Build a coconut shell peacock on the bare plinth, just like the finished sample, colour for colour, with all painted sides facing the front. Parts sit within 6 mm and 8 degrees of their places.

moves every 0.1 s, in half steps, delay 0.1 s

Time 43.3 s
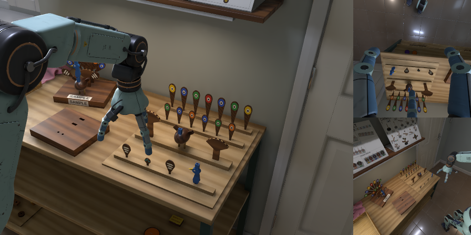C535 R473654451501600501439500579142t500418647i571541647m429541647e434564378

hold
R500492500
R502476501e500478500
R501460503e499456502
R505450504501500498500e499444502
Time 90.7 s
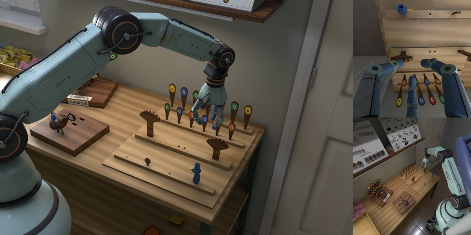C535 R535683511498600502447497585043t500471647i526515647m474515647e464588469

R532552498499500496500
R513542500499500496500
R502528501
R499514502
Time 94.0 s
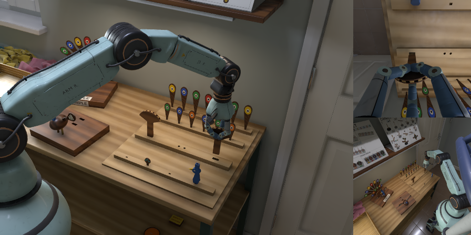C535 R541694510501600502447499585005t500490644i506499643m488508646e470598470

R500500500
hold
R500496500
R495486503
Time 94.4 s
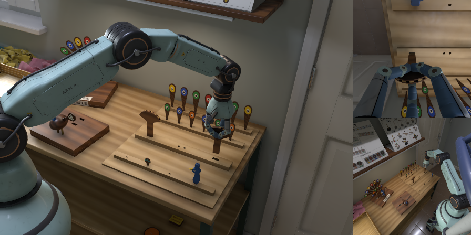C535 R541694510501600502447499585005t500490644i506499643m488508646e470598470

R488470505
R467458512
R443454520
R422460525500502500500
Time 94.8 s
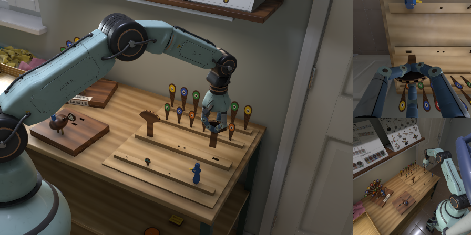C535 R534686512502600502447499585005t500490644i506499643m488508646e465589471

R408470531
R404480532500504500500
R403486534
R403490534499506502500
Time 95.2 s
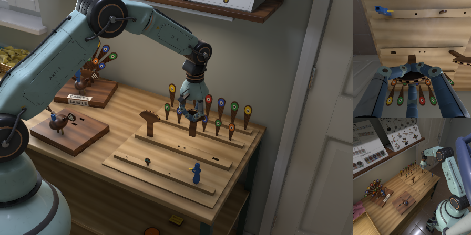C535 R513681519502600502449499586005t500490644i506499643m488508646e452576473

R403492534499506502500
R401494533500506500500
R401496533500506500500
R403496534500506500500
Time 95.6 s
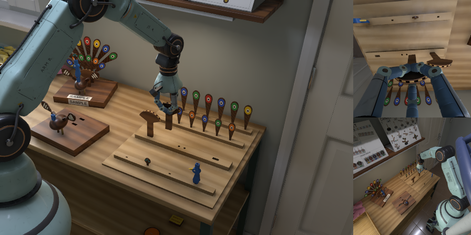C535 R492680527503600502453499588005t500490644i506499643m488508646e440568475

R402498536502506501500
R400500535501506503500
R403500534499504502500
R403500534500504500500
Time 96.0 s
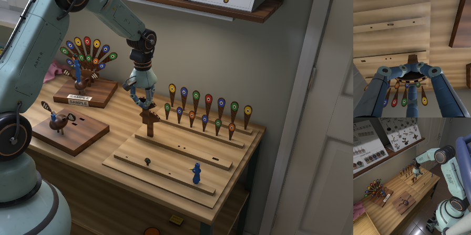C535 R473680534503600503457499590005t500490644i506499643m488508646e432565476

R401500533500506500500
R401502533500506500500
R403504534502506501500
R403506534501506503500
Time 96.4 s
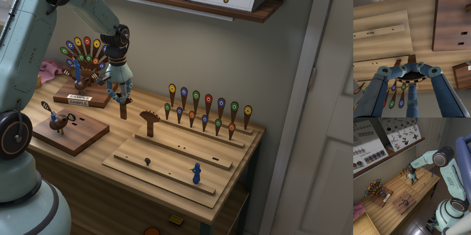C535 R449680542504600503461499592005t500490644i506499643m488508646e420562479

R403506534499504502500
R401508533500504500500
R401510533
R403512534
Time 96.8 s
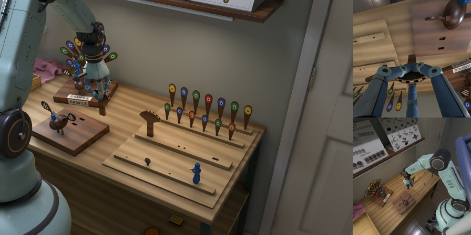C535 R427682549504600503464499593005t500490644i506499643m488508646e411563484

R403518534
R405526533
R413534529
R434542521
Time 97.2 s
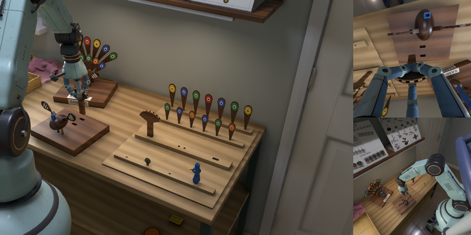C535 R407688556504600503464499593005t500490644i506499643m488508646e402567490

R458546514502502501500
R479538508
R491524501
R498512499
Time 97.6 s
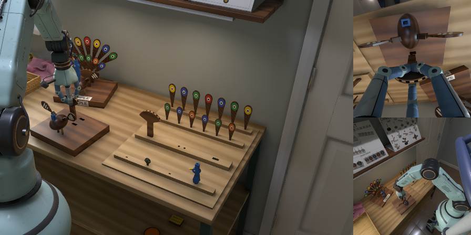C535 R401695558504600503465499594005t500490644i506499643m488508646e400571494

hold
hold
R500500500
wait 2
R500502500
R500506500
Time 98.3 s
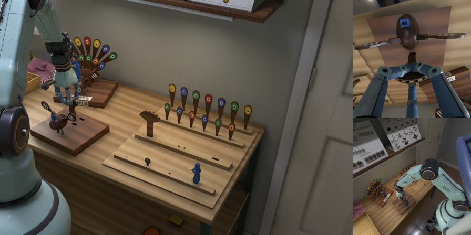C535 R401696558504600503465498593005t500490644i506499643m488508646e400572495

R500510500
R499512502
R499512502501500503500
R500510500
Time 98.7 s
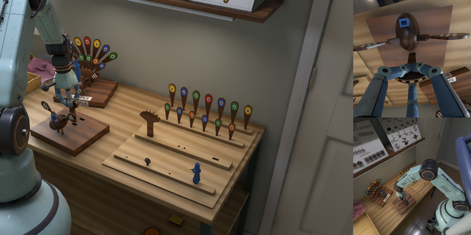C535 R401698558504600503465498593005t500490644i506499643m488508646e400573496

R501508498
R500508500
R500508500
R500506500
